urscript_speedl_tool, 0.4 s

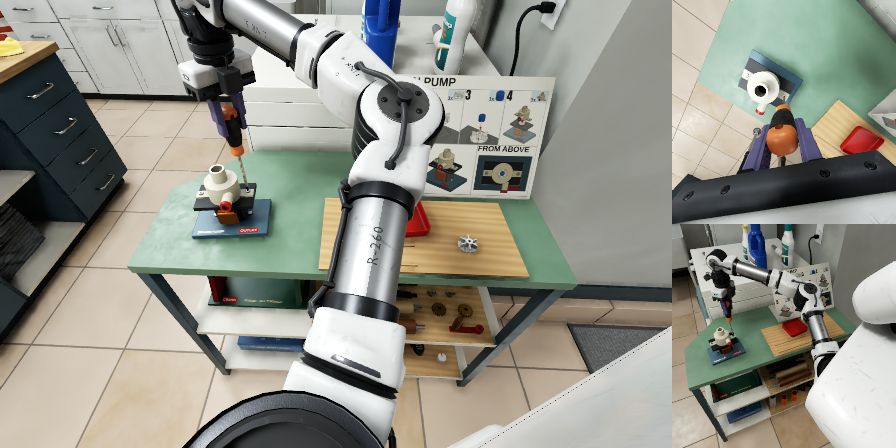R -199 321 543, -1 100 -1, 69 2 72, 31. Base. Head -24 48. Camera 590, 0 74 67, 100 0 0

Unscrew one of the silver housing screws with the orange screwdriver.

speedl(in_tool([0.000, 0.012, 0.000, 0.01, 0.00, -2.22]), a=5)
rq_move(205)
set_base([0.000, 0.000, 0.000])
set_head([0.00, 0.00])
